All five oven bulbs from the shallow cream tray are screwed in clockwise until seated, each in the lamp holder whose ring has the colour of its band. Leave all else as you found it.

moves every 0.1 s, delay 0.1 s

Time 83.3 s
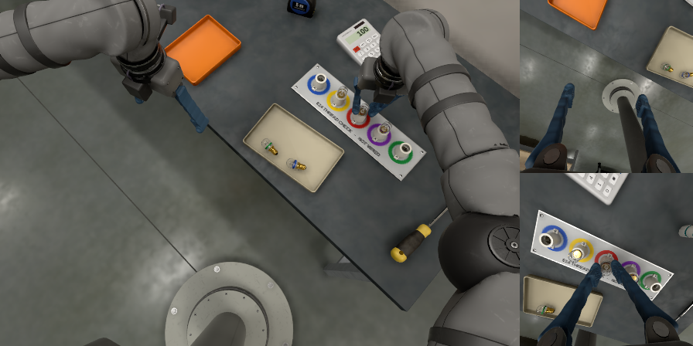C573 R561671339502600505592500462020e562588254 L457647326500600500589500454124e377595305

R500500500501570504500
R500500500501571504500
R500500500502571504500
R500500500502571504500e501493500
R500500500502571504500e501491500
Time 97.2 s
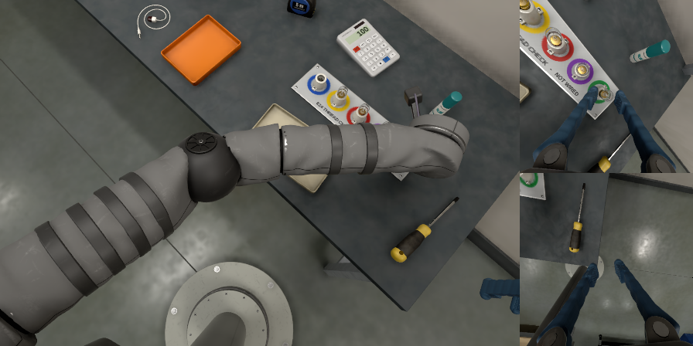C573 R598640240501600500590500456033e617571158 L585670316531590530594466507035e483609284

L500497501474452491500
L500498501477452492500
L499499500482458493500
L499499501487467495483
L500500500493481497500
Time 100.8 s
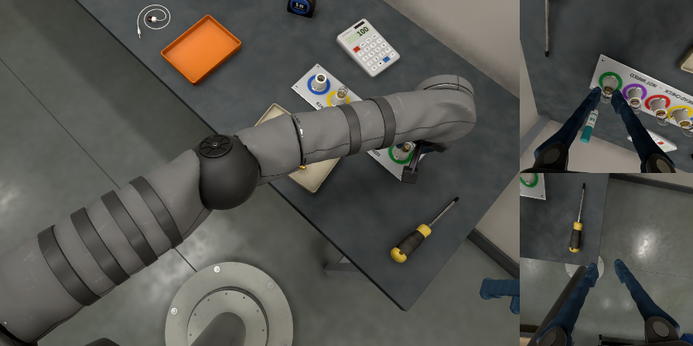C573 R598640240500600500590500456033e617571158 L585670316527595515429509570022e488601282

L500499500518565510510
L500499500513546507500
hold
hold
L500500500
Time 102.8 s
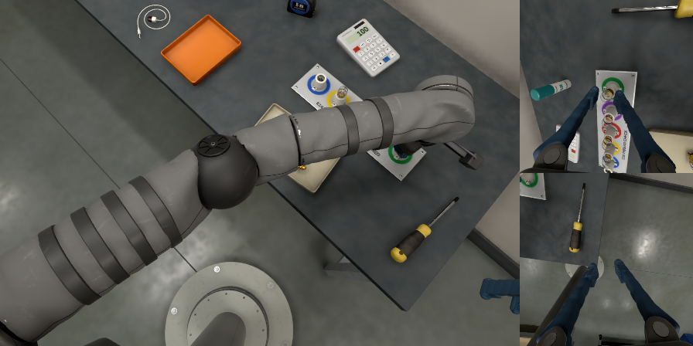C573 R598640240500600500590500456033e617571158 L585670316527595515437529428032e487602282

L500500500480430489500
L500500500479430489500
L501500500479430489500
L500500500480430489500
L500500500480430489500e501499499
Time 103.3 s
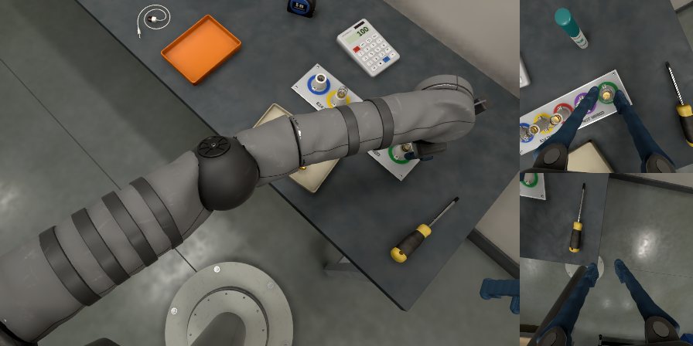C573 R598640240500600500590500456033e617571158 L585669317527595515538504407032e488603281

L500500500480430489500
L499500501480429489500
L500500499480429489500
L500500499480430489500
L500500499480430489500
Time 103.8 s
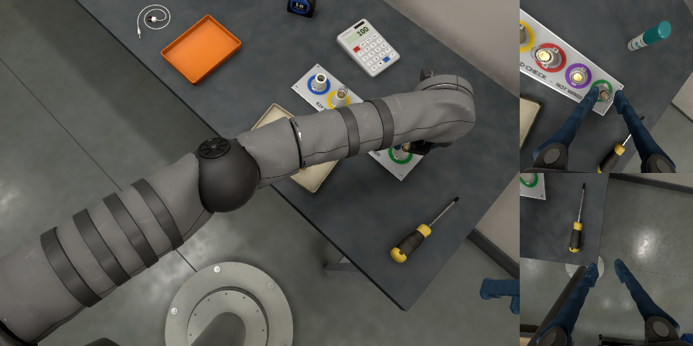C573 R598640240500600500590500456033e617571158 L585669317527595515596474491032e488604280

L499500500481434490486e499501500
L500500500487453493500
L500500500493476496500
hold
L500500500
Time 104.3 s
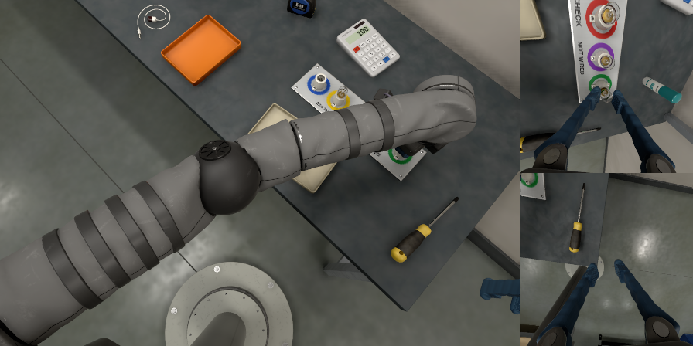C573 R599640240500600500590500456033e617571158 L585669316527595515573470562022e488604280

L500500500500500500500
L500500500501504501500
L500500500507523504500
L500500500513546507500
L500500500518563509500
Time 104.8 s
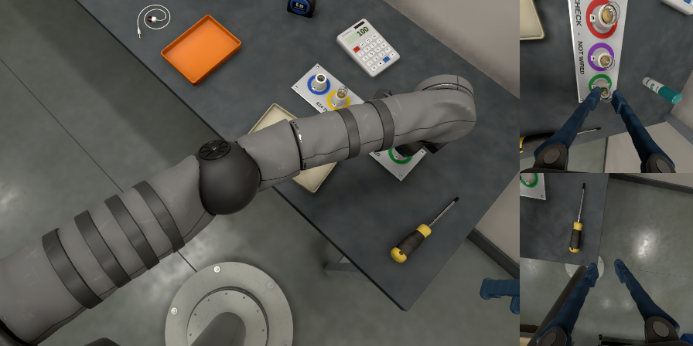C573 R599640240500600500590500456033e617571158 L585669316527595515581470550022e488604280

L500500501520569510500
L500501501520570511500
L501501501521570511500e502494500
L501501501521570512500
L501501500521570511500
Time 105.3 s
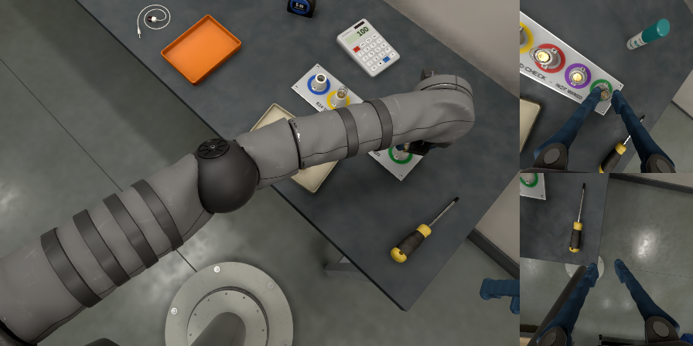C573 R598640240500600501590500456033e617571158 L585669316527595515584484447022e487603281

L501501500520570511500
L501500500520570511500
L500500500520570512500
L500500500521571511500
L500500500521571511500
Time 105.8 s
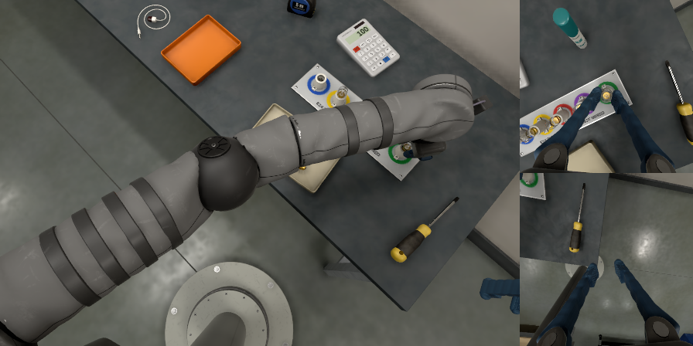C573 R599640240500600500590500456033e617571158 L585670316527595514494516401022e488603281

L500500500521571510500e498497503
L500500500522570511500
L500500500521570510500
L500500500521570510500
L500500501520571510500
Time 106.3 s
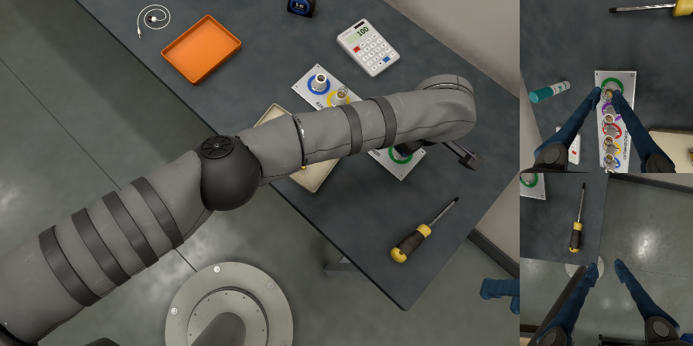C573 R599640240500600500590500456033e617571158 L585670316526595514411530466022e488602281

L500500501521571510500
L501500501520570511500
L501500501520570511500
L501500500520570511500e502495500
L501500500521571511500
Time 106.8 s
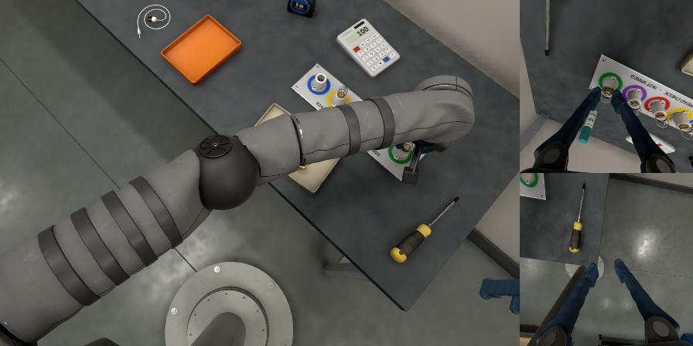C573 R598640240500600500590500456033e617571158 L585670316527595514428510569022e488602281

L500500500520567510510
L500500500514547507500
L500500500507524504500
hold
hold
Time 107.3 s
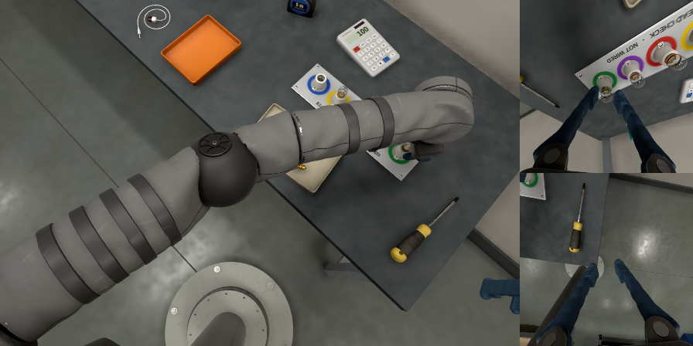C573 R598640240500600500590500456033e617571158 L585670316527595515493486599032e488601282

hold
hold
hold
L501499500
hold
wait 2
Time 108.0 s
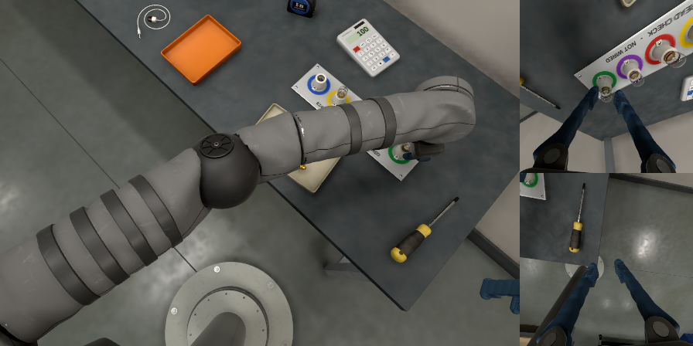C573 R599640240500600500590500456033e617571158 L585670316527595515493486599032e488601282

hold
L500500500499496499500
L500500500493478496500
L499500500487456493500
L499500500483440491500
L500500500481434490500
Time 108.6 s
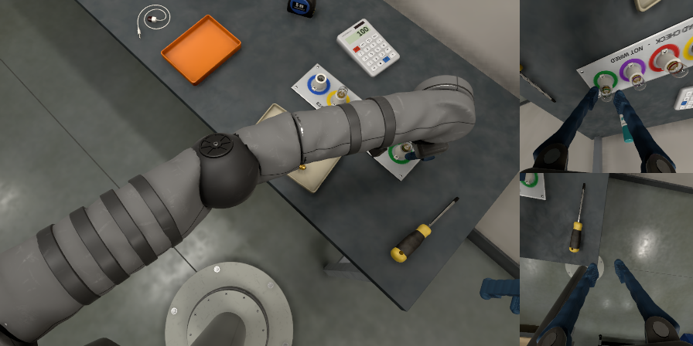C573 R598640240500600500590500456033e617571158 L585670316527595515462497592032e488602282

L500500500481433490500e500499500
L500500500481432489500e500498501
L499500500481432490500
L499500500481432490500
L500500500481433490500
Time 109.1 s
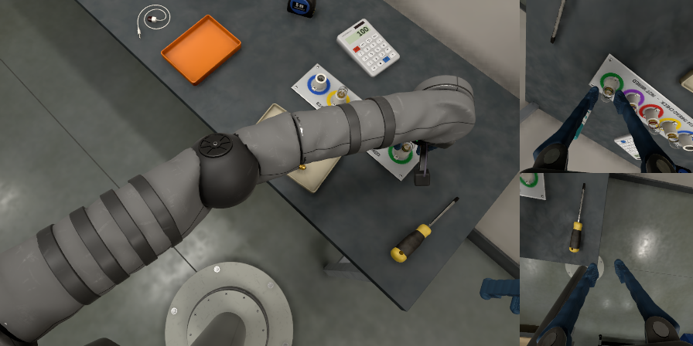C573 R598640240500600500590500456033e617571158 L585670317527595515406523524032e488601282

L500500499481433489500
L500500499481433489500
L500501500481432489500
L501500501481432490500e502498498
L501500500480432490500e502497499
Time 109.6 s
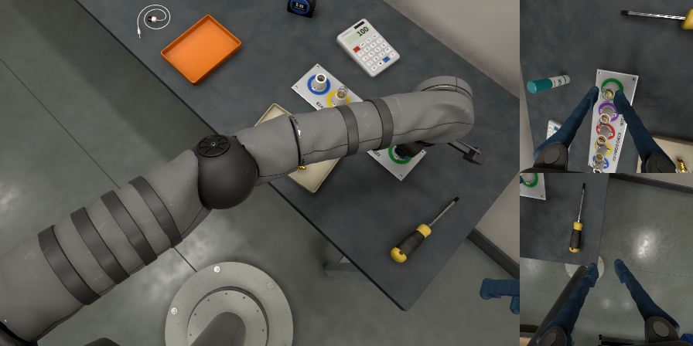C573 R598640240500600500590500456033e617571158 L585670316527595515446528420032e488603281

L500499500481433490500
L500500500480433489500
L500500500481433489500
L500500501481432489500
L500500500481432490500
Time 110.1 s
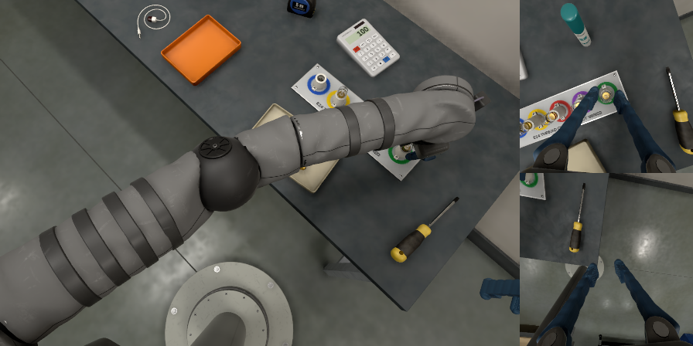C573 R598640240500600500590500456033e617571158 L585670317527595515544501410032e488603281

L500500500480432490500
L499500500481433489500e499501501
L499500500481433489500e498501502
L499500500481433489500e498502502
L500500499481432489500e500502499
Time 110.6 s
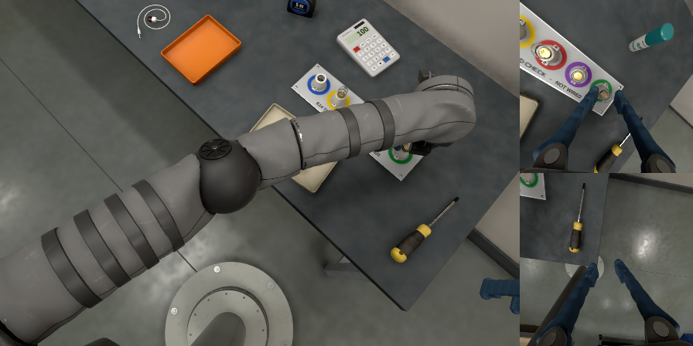C573 R598640240500600500590500456033e617571158 L585670317527595515596474494032e488604281

L500501499481432489500e500502498
L500500499482436490486
L500500500487455493500
hold
hold
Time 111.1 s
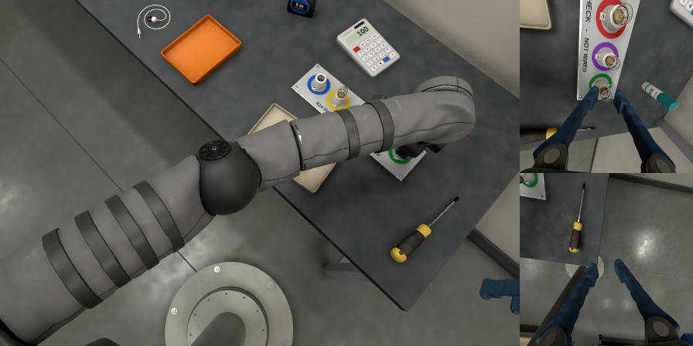C573 R598640240500600500590500456033e617571158 L585670316527595515559471575031e488604280

hold
hold
L500500500501504500500
L500500500507523503500
L500500500513546507500
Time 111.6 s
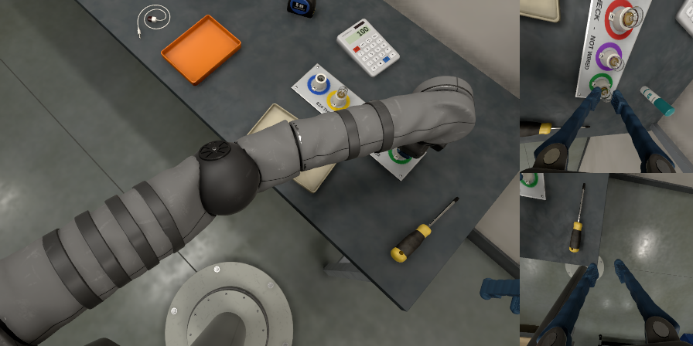C573 R598640240500600500590500456033e617571158 L585670316527595515563471572022e488605280

L500500501518563510500
L500501501520569511500
L501501501520570511500
L501501501520570511500
L501500501520570511500e500495502
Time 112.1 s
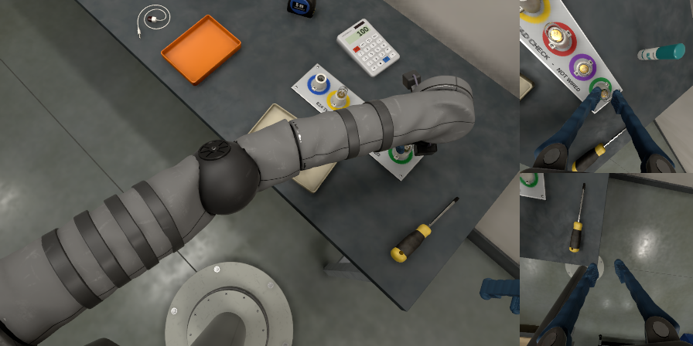C573 R598640240501600500590500456033e617571158 L585670316527595514595477477022e488604280

L501500501520570511500e499495503
L501500501521570511500
L501500500520570511500
L501500500521570511500
L501500500520571511500
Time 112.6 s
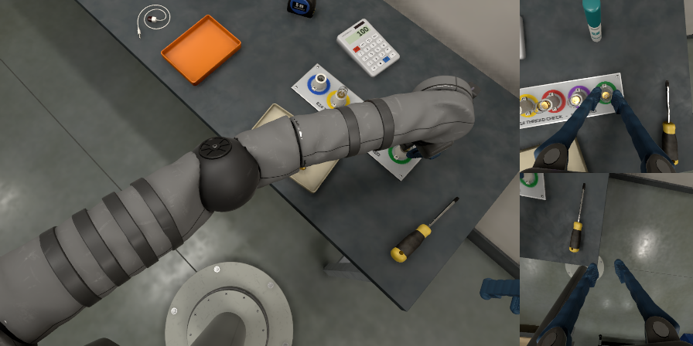C573 R598640240500600500590500456033e617571158 L585670316527595514526507404021e488603281

L501500500521571511500
L500500500521570511500
L500500500521570510500
L500500500521570510500e498498504
L500501500521571511500e499497503
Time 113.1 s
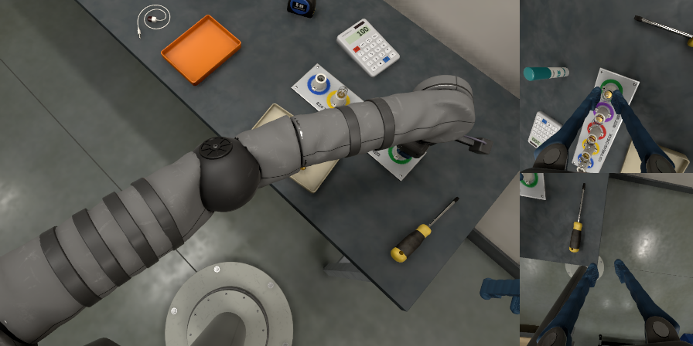C573 R598640240500600500590500456033e617571158 L585670316527595514428530437022e488602281

L500501501521571511490
L501501501520570510500
L501501501520570510500
L501500501520570511500
L501500501521570511500
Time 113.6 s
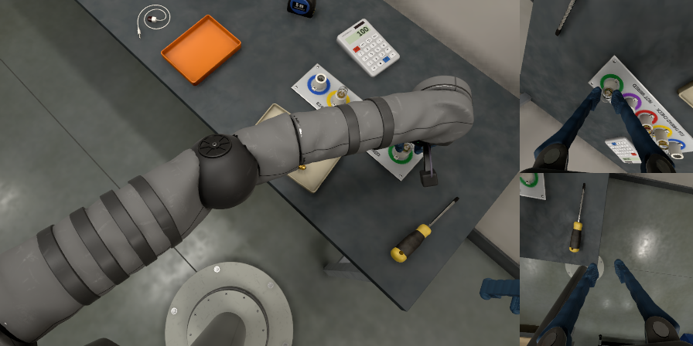C573 R598640240501600500590500456033e617571158 L585670316527595514411519542021e488602282

L501500501521570511500
L501500501520569510500
L501500500517559509500e501496500
L500501499513546508500
L500501500508528505500
